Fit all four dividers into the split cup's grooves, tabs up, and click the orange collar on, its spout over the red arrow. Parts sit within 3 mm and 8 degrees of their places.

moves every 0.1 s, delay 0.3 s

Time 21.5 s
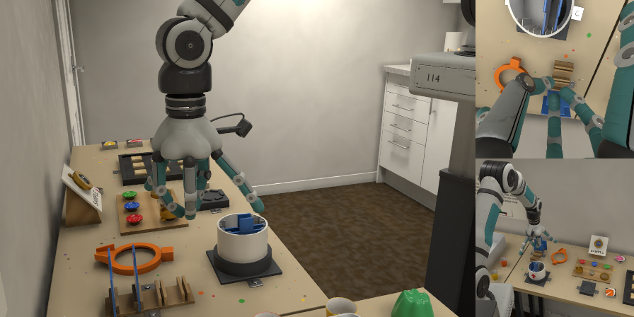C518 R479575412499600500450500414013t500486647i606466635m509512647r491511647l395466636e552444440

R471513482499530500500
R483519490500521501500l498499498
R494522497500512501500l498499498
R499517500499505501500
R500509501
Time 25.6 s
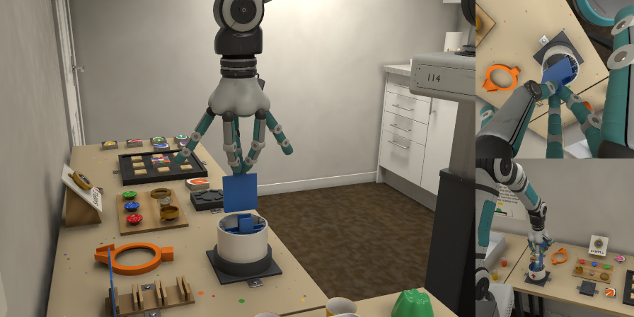C518 R500565435500600500526500403002t500493647i601467639m507509648r494508648l400468640e566426452

R500500502499500501500
R500502504498499502500
R501504504
R501506502
R501507500
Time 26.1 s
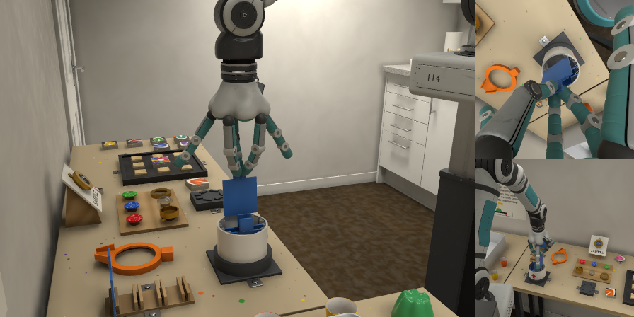C518 R500566436500600499526500404002t500493647i601467639m507509648r494508648l399467639e566426452

R501508500m495495496r505493495
R501512500
R501516501
R501520501
R501522501
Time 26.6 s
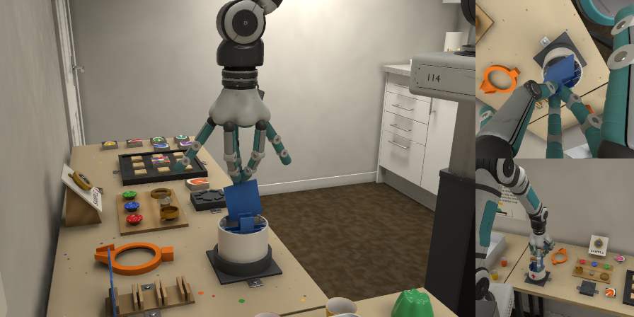C518 R500569436498600498527499404002t500493647i601467639m506508648r494508648l399467639e564428452

R502522500t500507496m496495497r505495497
R502519500
R502514501
R502511502
R502508501
